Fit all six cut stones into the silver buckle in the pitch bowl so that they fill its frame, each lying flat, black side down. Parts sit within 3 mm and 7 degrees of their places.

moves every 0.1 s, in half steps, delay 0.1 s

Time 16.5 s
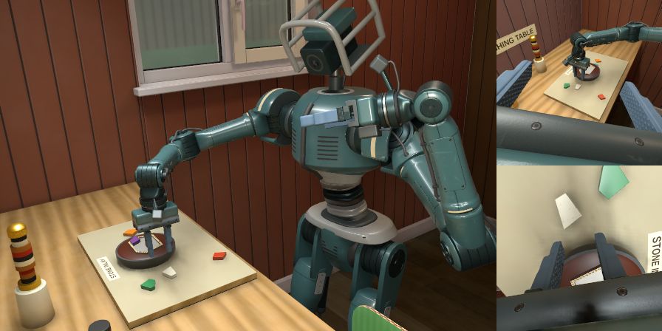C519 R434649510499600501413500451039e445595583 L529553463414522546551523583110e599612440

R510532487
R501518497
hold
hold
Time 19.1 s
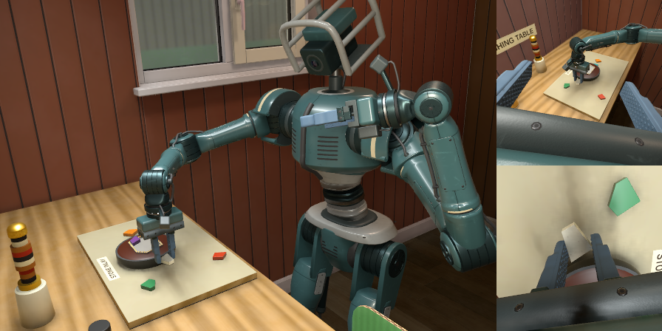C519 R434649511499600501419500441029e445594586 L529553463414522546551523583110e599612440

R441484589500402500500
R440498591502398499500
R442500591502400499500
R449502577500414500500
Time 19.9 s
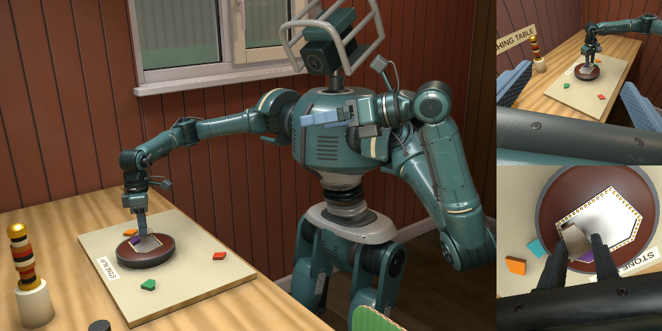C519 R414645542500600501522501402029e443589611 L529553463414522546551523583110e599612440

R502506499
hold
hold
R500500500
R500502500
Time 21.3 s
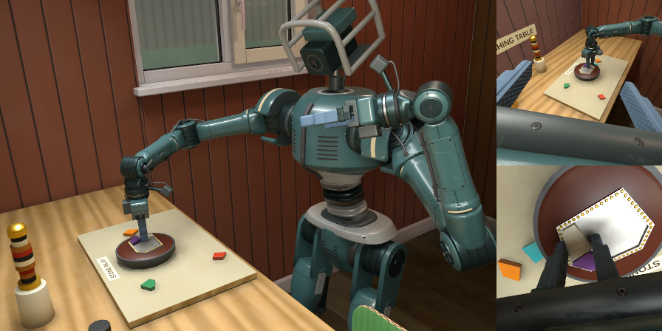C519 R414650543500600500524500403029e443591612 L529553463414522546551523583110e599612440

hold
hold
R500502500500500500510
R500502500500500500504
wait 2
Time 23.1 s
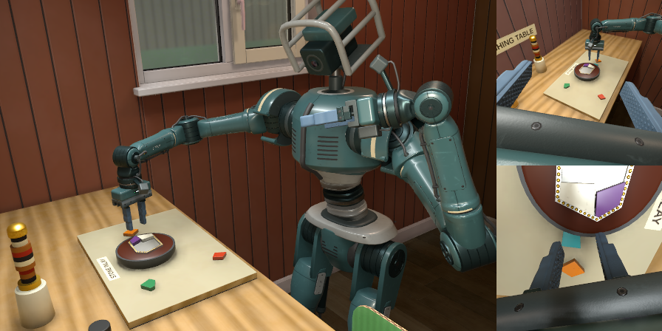C519 R405646556500600500427500432040e445589620 L529553463414522546551523583110e599612440

R472500537500592500500
R472498537500592500500
R475504538500592500500
R475510538501592502500
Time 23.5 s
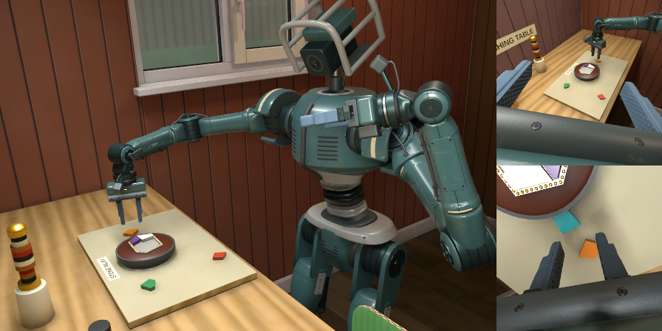C519 R400645564500600500400500493040e446588624 L529553463414522546551523583110e599612440

R479524532503578501500
R484540524500556500500
R492542512500532500500
R496530506500514500500
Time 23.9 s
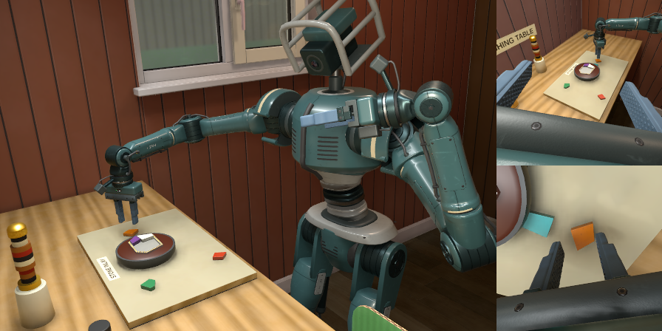C519 R396652570500600501409499542040e447591625 L529553463414522546551523583110e599612440

R500516500
hold
hold
hold
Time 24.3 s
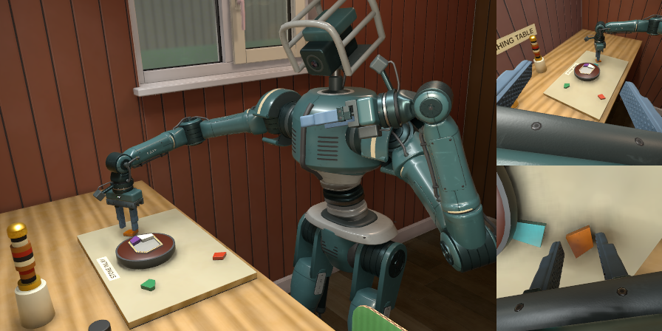C519 R395655571500600501411499545040e447591625 L529553463414522546551523583110e599612440

R500510500
R498518501
R500520500
R499516498
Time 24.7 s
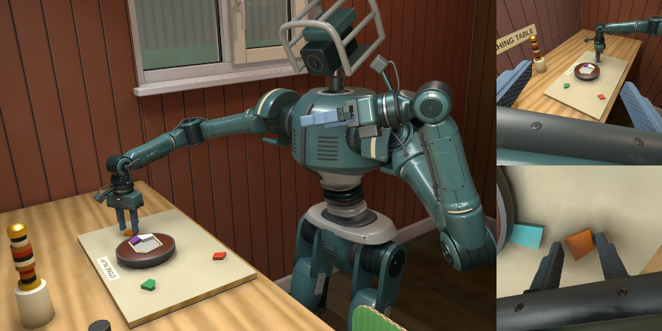C519 R395657571500600501411499545040e447592624 L529553463414522546551523583110e599612440

R499510498
R500506500
hold
hold
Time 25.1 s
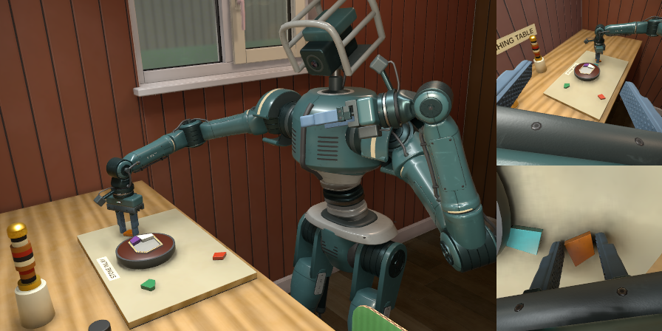C519 R395659571500600501410499545040e447593624 L529553463414522546551523583110e599612440

hold
R500500500500500500488
hold
hold
hold
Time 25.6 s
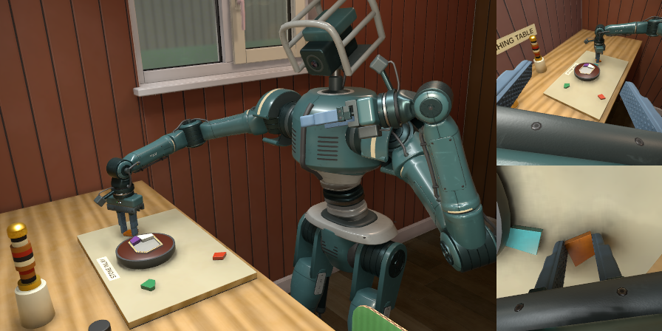C519 R395659571500600501410499545032e447593624 L529553463414522546551523583110e599612440

R502494495500498500500
R507482486500490500500
R517464467500474500500
R528446441500454500500
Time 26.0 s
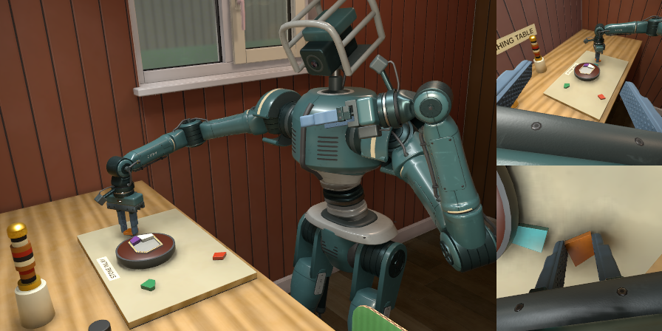C519 R397655567500600501407499536032e446592623 L529553463414522546551523583110e599612440

R537440422500440500500
R542448414500432500500
R545464408500430500500
R545484408499430498500
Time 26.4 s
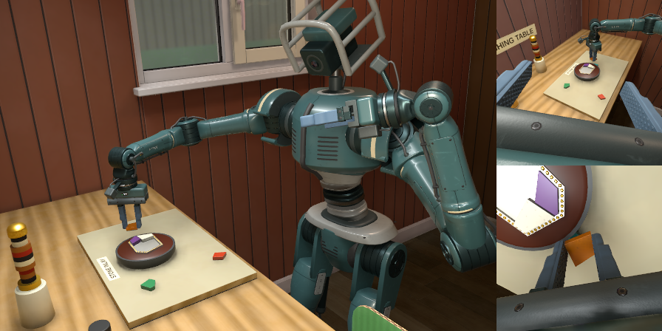C519 R404645552499600501400499496032e444590617 L529553463414522546551523583110e599612440

R541496414499434498500
R537500422500438500500
R529502443500454500500
R516506470500476500500
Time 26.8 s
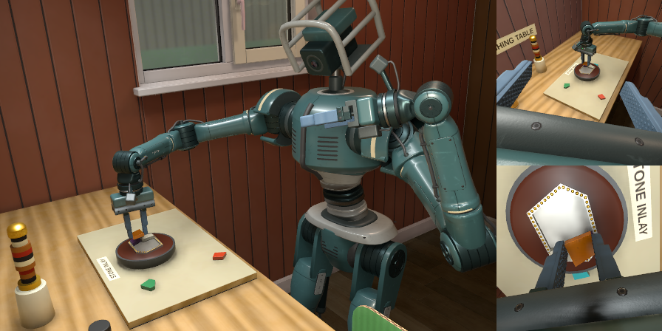C519 R413644534499600501413500451032e443590604 L529553463414522546551523583110e599612440

R504510490500492500500
R501514497
R499512498
hold
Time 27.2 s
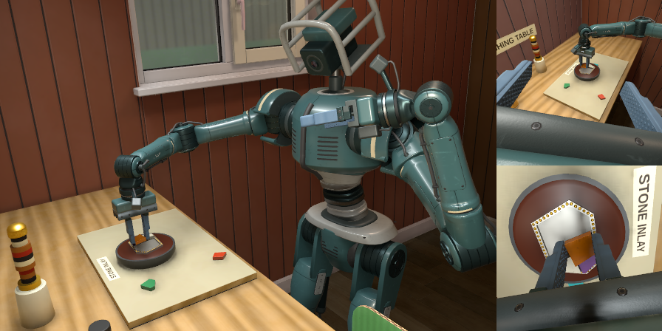C519 R414647532500600501416500446032e443591601 L529553463414522546551523583110e599612440

hold
hold
R501504502500498500500
R503510501
R500514500
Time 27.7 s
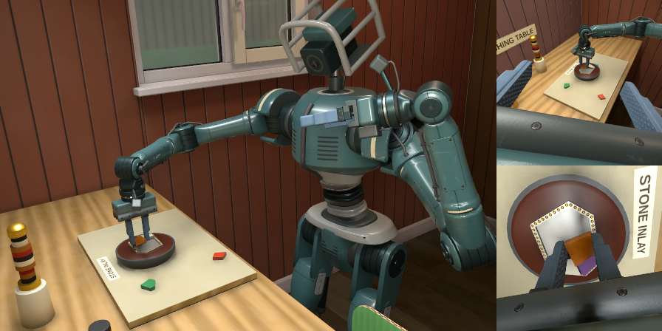C519 R414648532499600501417500445032e443591601 L529553463414522546551523583110e599612440

R500514500
R498510501
R496506502
hold
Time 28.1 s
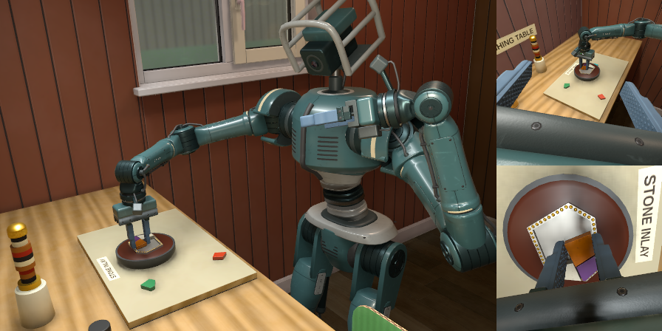C519 R414650532500600501417500445032e443592601 L529553463414522546551523583110e599612440

R500502500
hold
R500502500
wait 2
R500502500500500500510
R500502500500500500504
hold
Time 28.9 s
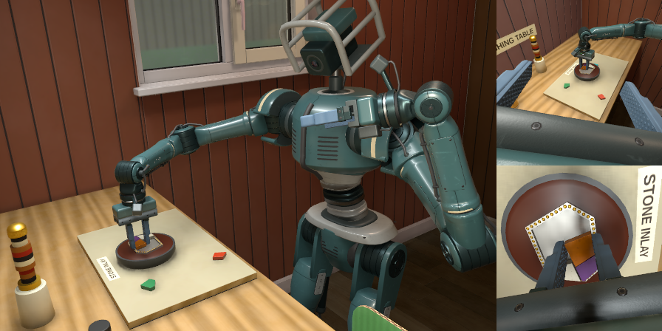C519 R413650532499600501417500445035e443593601 L529553463414522546551523583110e599612440

hold
R500494500
R500486500
R502478495500504500500
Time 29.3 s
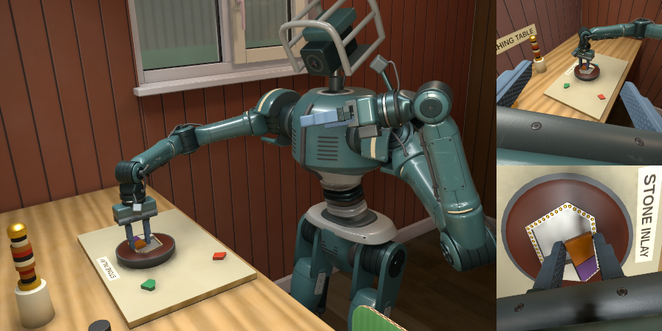C519 R413650532499600501417500445036e443592601 L529553463414522546551523583110e599612440

R505476485500512500500
R513480462500532500507
R523492434500558500500
R533498411500578500500
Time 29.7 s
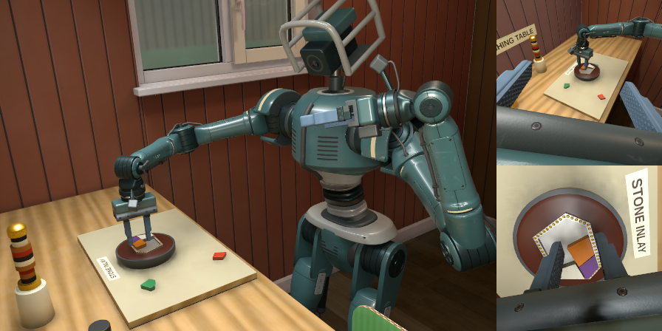C519 R416646524500600501406500466043e443591594 L529553463414522546551523583110e599612440

R535500401500584500500
R538502398500588500500
R536510399500588500500
R532524414499578503500
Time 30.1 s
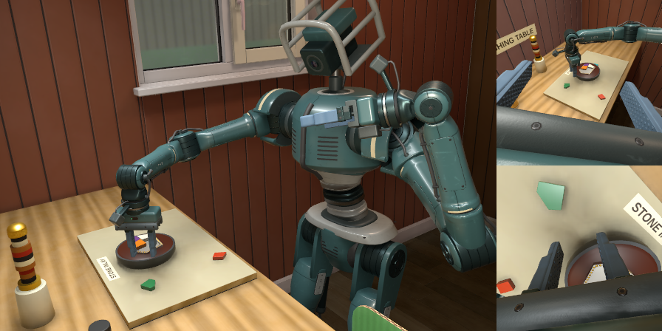C519 R424646503500600501404500528043e447592574 L529553463414522546551523583110e599612440

R523540439499556503500
R512544465500534500500
R504532483
R500518496
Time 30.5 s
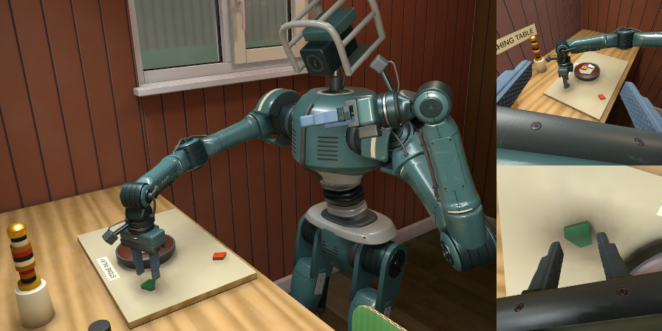C519 R427653494500600501416499554043e452595565 L529553463414522546551523583110e599612440

R500506500498500501500
hold
R501500502
hold
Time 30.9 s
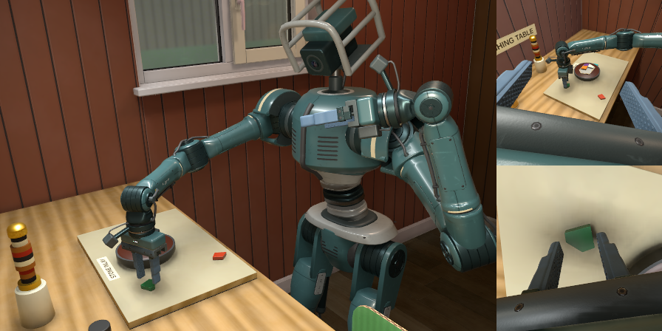C519 R427655494499600500416499554043e452596565 L529553463414522546551523583110e599612440

hold
R500508500
R500518500
R500520500
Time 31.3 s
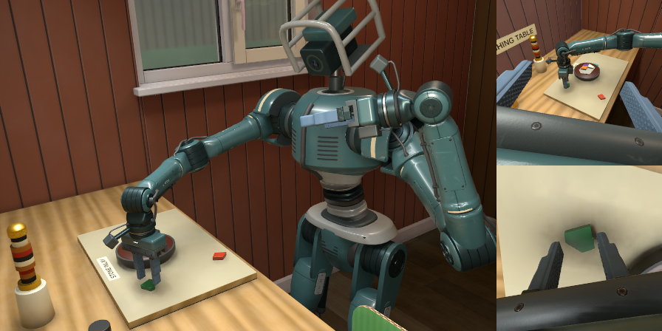C519 R427656494499600500416499554043e452596565 L529553463414522546551523583110e599612440

R500516500
R500510500
R500506500
hold
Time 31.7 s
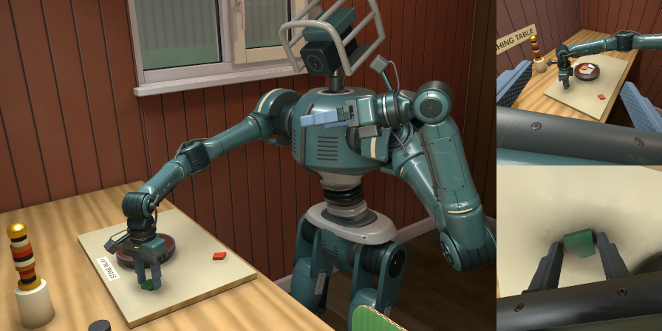C519 R427659494499600501416499554043e453598565 L529553463414522546551523583110e599612440

hold
hold
R502500499500500500488
hold
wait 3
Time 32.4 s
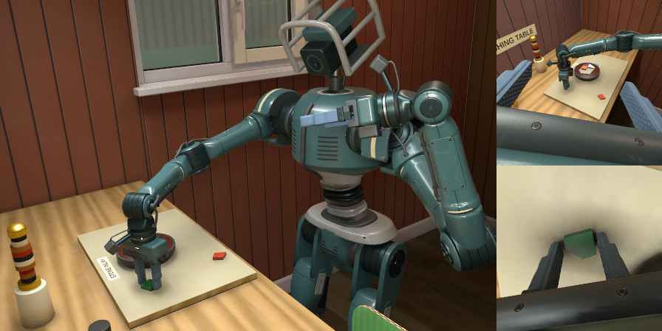C519 R427659494499600501416499554037e453598565 L529553463414522546551523583110e599612440

hold
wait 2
R499494503500504500500
R497484508500514500500
R491464521500534500500
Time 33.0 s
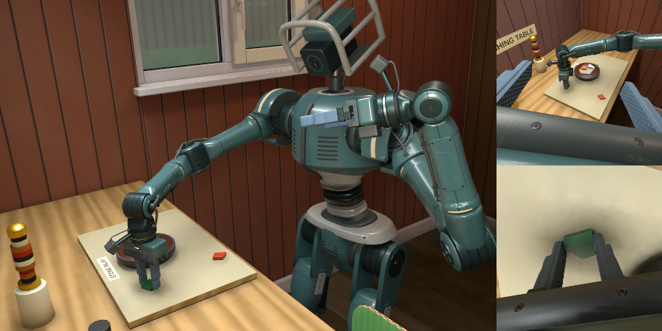C519 R427659494499600501416499555034e453598565 L529553463414522546551523583110e599612440

R487446538500558500500
R484440550500578500500
R483446554502588499500
R482462557502592499500
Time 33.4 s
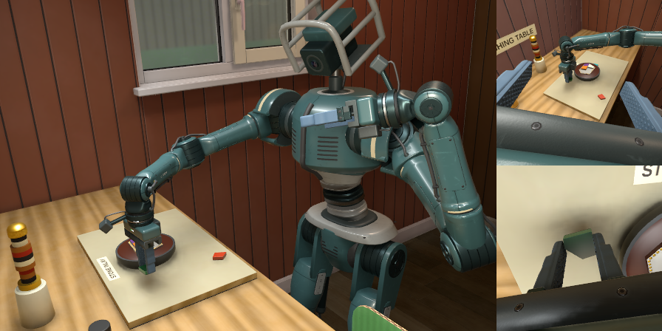C519 R424648503499600500450499587034e447594576 L529553463414522546551523583110e599612440

R482484557502592499500
R482498557500592500500
R482502557500594500500
R484500556500592500500
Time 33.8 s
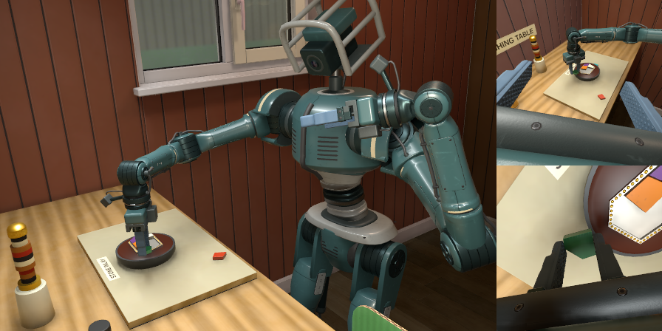C519 R421644513499600501506499600034e445595584 L529553463414522546551523583110e599612440

R483500554500590500500
R485502547500578500500
R490508534499556498500
R495510519500532500500
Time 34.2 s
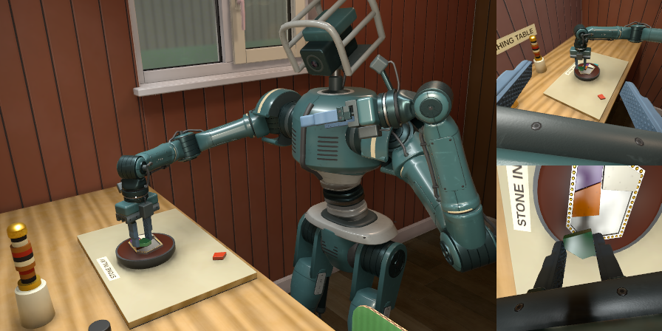C519 R418645526499600501568500573034e444597596 L529553463414522546551523583110e599612440

R497512508502514499500
R498510501
hold
hold
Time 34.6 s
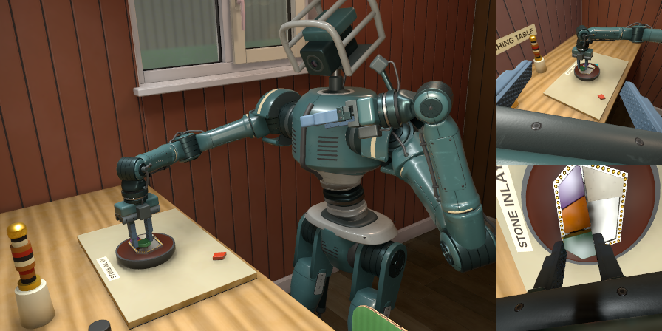C519 R417647527500600501575499566034e444598596 L529553463414522546551523583110e599612440

hold
R500502500
R501504502498500501500
R501506502
R500508500
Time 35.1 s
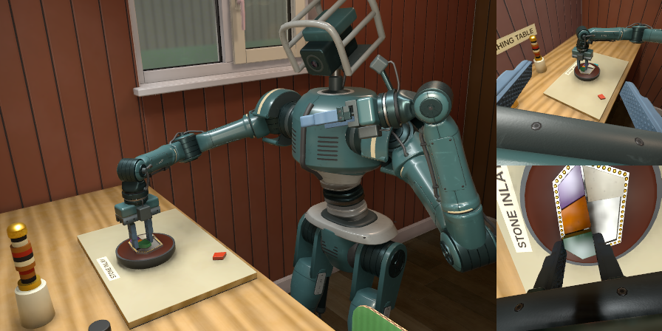C519 R417648527500600500575500566034e444598597 L529553463414522546551523583110e599612440

R500510500
R500512500
R500510500
R500508500
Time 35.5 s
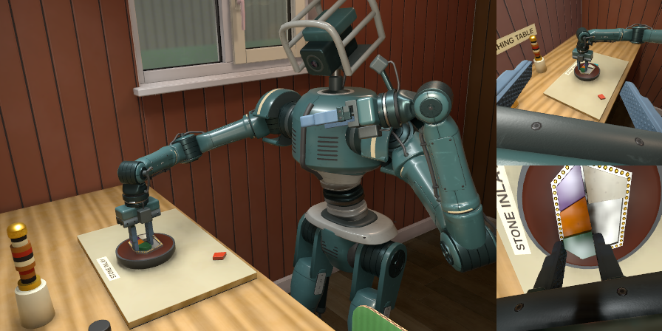C519 R417650527500600500575500566034e444599597 L529553463414522546551523583110e599612440

hold
R500502500
R499502498
hold
hold
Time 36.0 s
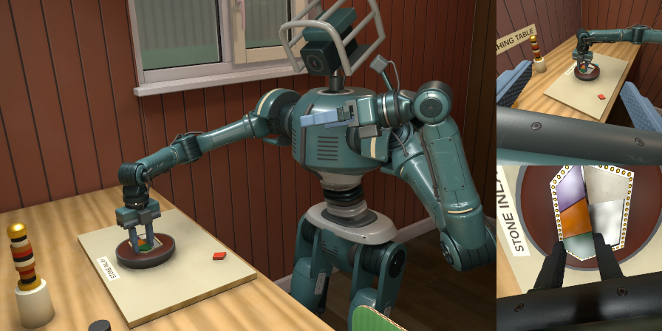C519 R417650527500600501575500566034e445599597 L529553463414522546551523583110e599612440

hold
R500500500500500500510
R500500500500500500504
R500496500
R500488500
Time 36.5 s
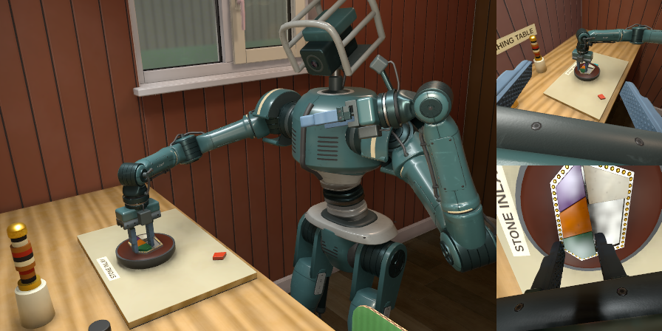C519 R417650527500600501575500566038e445599597 L529553463414522546551523583110e599612440

R500480500
R503476501
R515480500500492500495
R539490499500482500500
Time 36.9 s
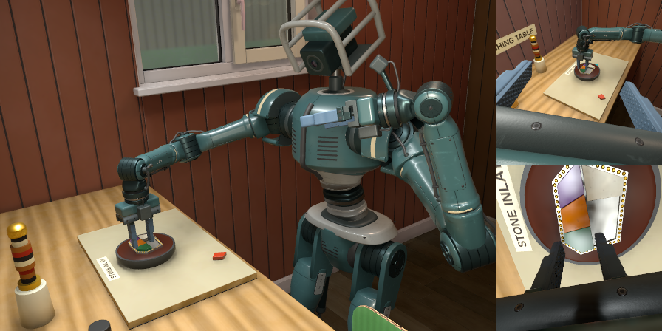C519 R418646527499600500574500567033e444598597 L529553463414522546551523583110e599612440

R565498500500470500500
R584502500500460500500
R598502501502454499500
R601500500502454499500e501502508
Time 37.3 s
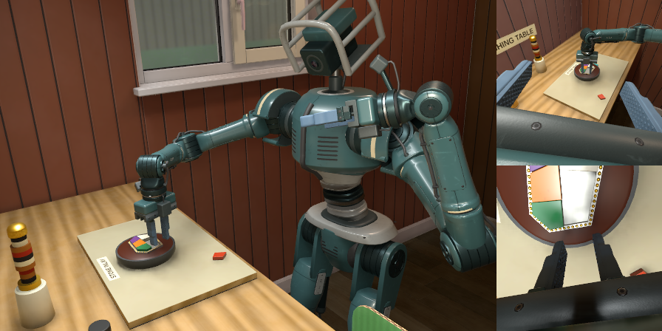C519 R435646527499600501554500584033e445599601 L529553463414522546551523583110e599612440

R601500498499454498500
R599500499499454498500
R600504500502454499500
R600510500502454499500
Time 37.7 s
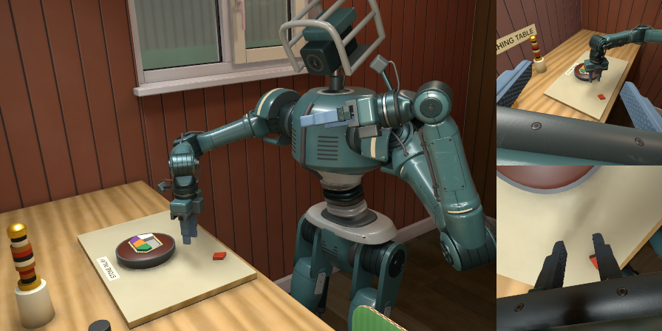C519 R453646527499600500526500596033e445600601 L529553463414522546551523583110e599612440

R582522499499460498500
R560538499499472498500
R534542499500484500500
R515532500
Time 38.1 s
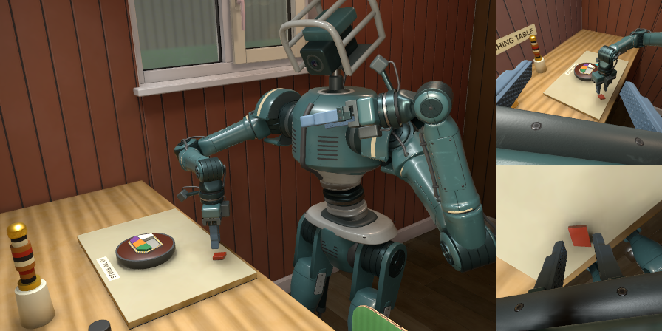C519 R469653526499600501500499600033e446605597 L529553463414522546551523583110e599612440

R504516500
R500508500
hold
hold
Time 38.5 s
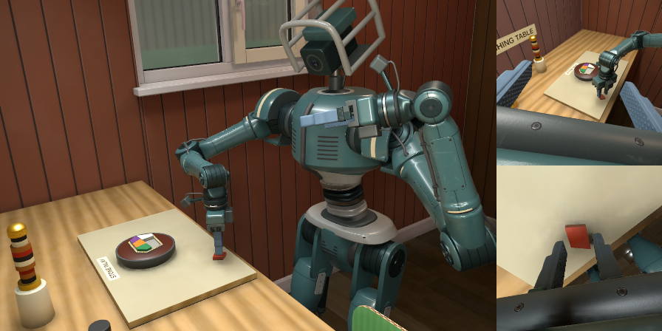C519 R470655526499600501500499600033e447606597 L529553463414522546551523583110e599612440

hold
R499508498
R497516499499498498500
R500520500
R500516500500500500500
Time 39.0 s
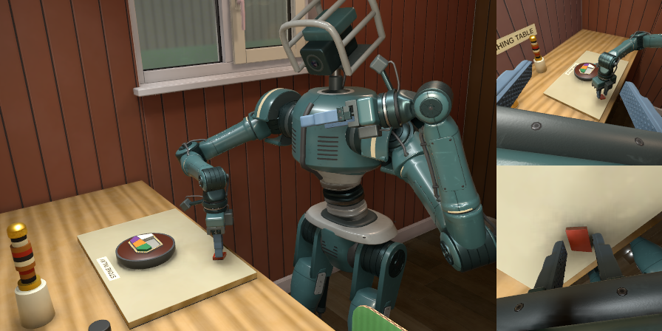C519 R470658526500600500499500600033e447607598 L529553463414522546551523583110e599612440

R500510500
hold
R500502500
hold
hold
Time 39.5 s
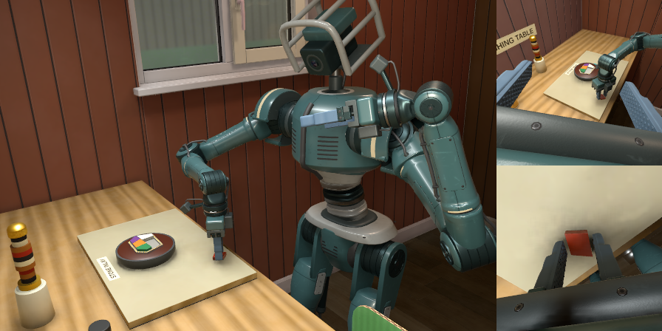C519 R470659526500600500499500600033e448607598 L529553463414522546551523583110e599612440

hold
R500500500500500500488
hold
hold
hold
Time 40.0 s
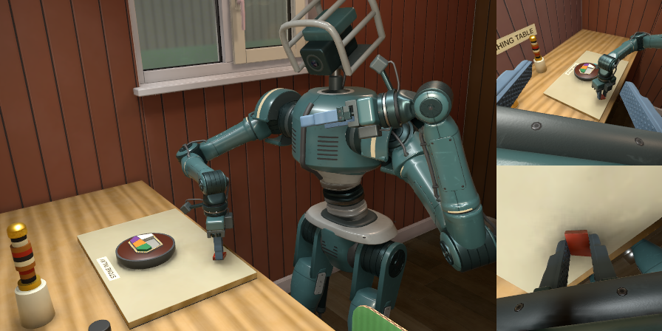C519 R470659526500600500499500600025e448607598 L529553463414522546551523583110e599612440

R498494501
R494482500500496500500
R474464504500486500500
R445446509500472500500
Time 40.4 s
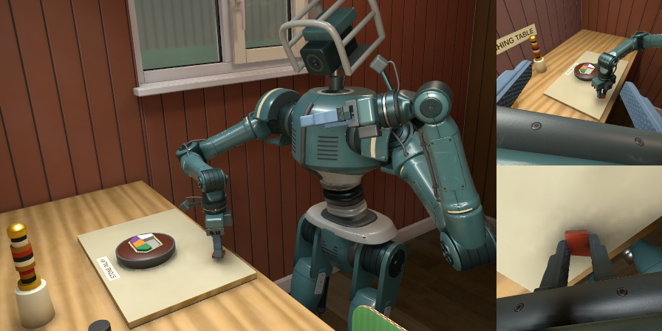C519 R468656527500600500495500600025e447605599 L529553463414522546551523583110e599612440

R418440512500458500500
R406448513500450500500
R399464513500446500500
R396482515500444500500
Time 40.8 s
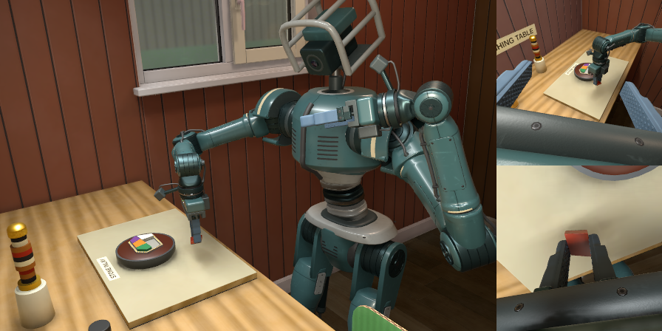C519 R449645529500600500462500592025e444597604 L529553463414522546551523583110e599612440

R398496514501444502500
R399500513501446502500
R414502511500452500500
R437506509498464501500
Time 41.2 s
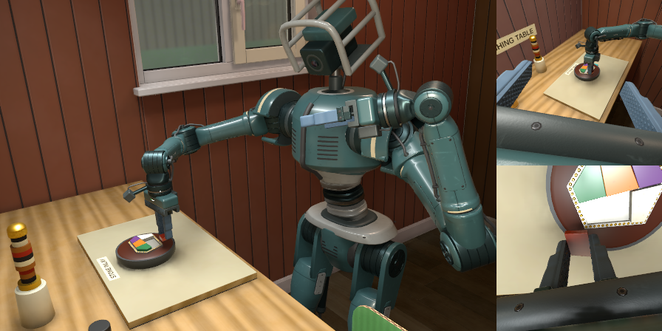C519 R428644532501600501430500572025e443593605 L529553463414522546551523583110e599612440

R464512506499478503500
R484512502
R496510502
hold
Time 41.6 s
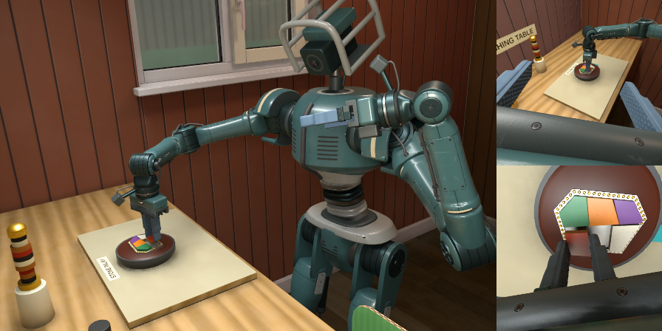C519 R423646533499600501424499564025e443594605 L529553463414522546551523583110e599612440

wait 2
R502502499500498500500
hold
R499506498500498500500
R499510498
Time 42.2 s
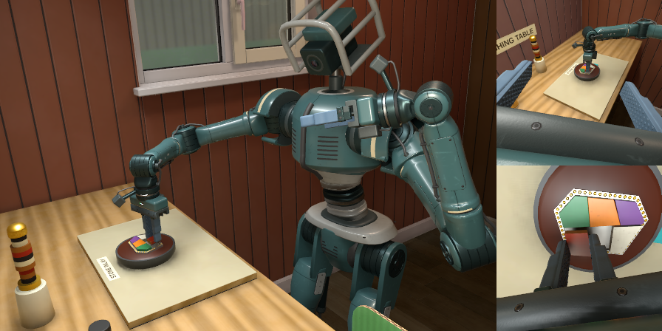C519 R423647533499600501423499564025e443594605 L529553463414522546551523583110e599612440

R500514500
R502512499
R501508497
R503506497
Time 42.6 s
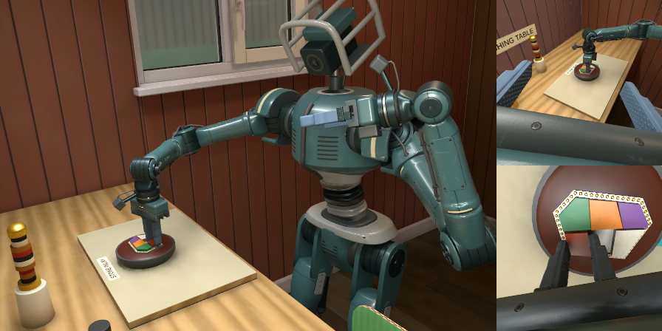C519 R423649533499600501423499563025e444595605 L529553463414522546551523583110e599612440

R501504497
R502502499
hold
hold
hold
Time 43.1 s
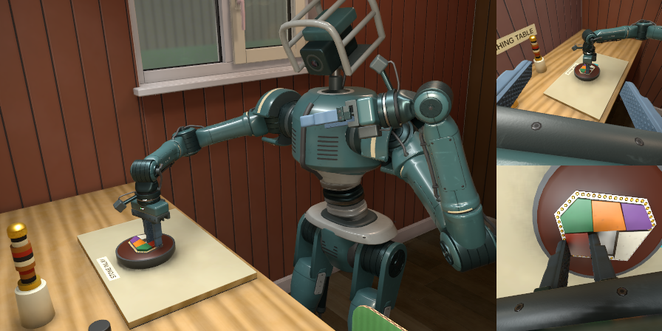C519 R424650533499600501423499563025e444595605 L529553463414522546551523583110e599612440

R500502500499500498510
R500502500499500498504
R500500500
R500490500
R500482500
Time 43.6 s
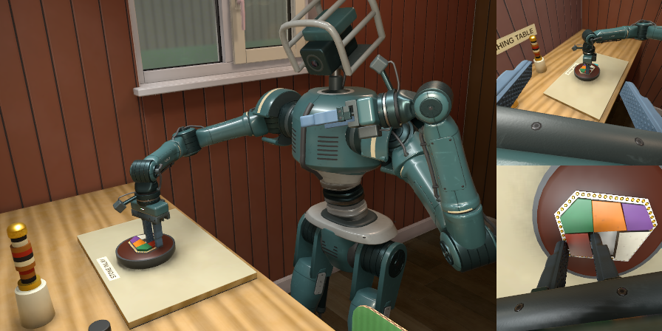C519 R424650533500600500423500564029e444595605 L529553463414522546551523583110e599612440

R498478501501504502500
R496480506501512502511
R487486521500534500500
R478494535499558498500
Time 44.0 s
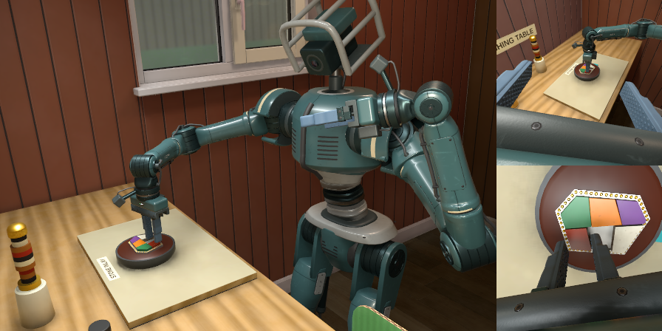C519 R423646533499600501425499566030e443594605 L529553463414522546551523583110e599612440

R471500544500576500500
R468502548500586500500
R467500550500590500500
R467500550500590500500
